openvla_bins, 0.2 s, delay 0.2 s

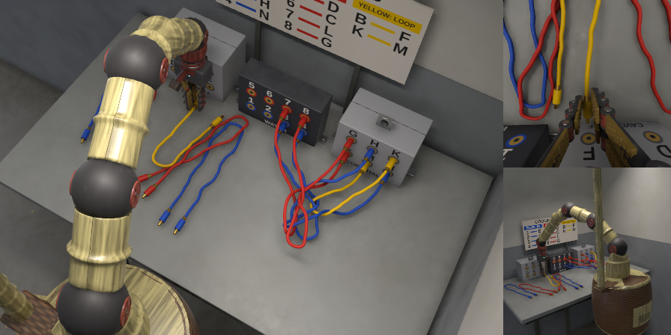R -157 -182 1701, -3 51 86, -87 -43 22, 15. Base. Camera 1450, 2 -50 -87

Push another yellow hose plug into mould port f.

132 121 132 128 128 128 0 128 128 128
